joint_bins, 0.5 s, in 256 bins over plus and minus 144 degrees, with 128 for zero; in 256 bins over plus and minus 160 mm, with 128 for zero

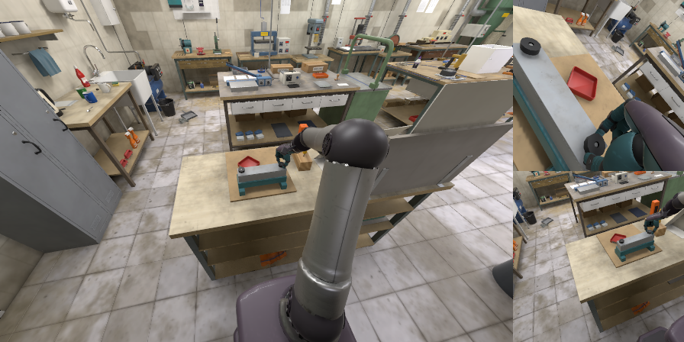R joints 24 33 7 87 35 38 -68, 622 -106 147, -1 -1 -100, 91 42 -1, 12, tips 17 28 124, 15 67 125, 6 44 63, -10 41 57, -22 41 52. Torso joints 678. Base. Camera 24 137 708, 71 -14 -69, -19 -98 0

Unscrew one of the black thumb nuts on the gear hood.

130 140 134 109 120 156 104 1 128 128 128 128 128 128 128 129 127 127 129 127 128 128 128 128 128 128 128
